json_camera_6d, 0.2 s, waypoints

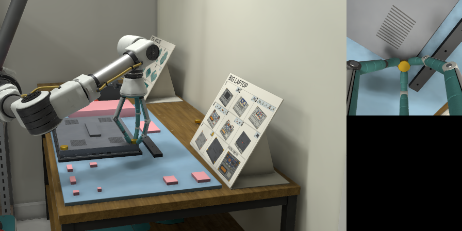R -124 76 1577, -1 96 27, 94 -8 33, 19, tips 0 -16 199, 13 7 200, -15 8 199. Base. Camera 553, 1 -96 -27
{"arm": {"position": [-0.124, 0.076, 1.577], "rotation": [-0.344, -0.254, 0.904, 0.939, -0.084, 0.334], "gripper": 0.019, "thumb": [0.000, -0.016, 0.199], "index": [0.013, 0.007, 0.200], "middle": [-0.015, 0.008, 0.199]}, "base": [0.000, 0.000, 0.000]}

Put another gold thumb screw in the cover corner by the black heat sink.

{"arm": {"position": [-0.125, 0.077, 1.576], "rotation": [0.012, -0.266, 0.964, 1.000, 0.021, -0.006], "gripper": 0.004, "thumb": [0.000, -0.011, 0.198], "index": [0.006, 0.004, 0.197], "middle": [-0.006, 0.004, 0.196]}, "base": [0.000, 0.000, 0.000]}
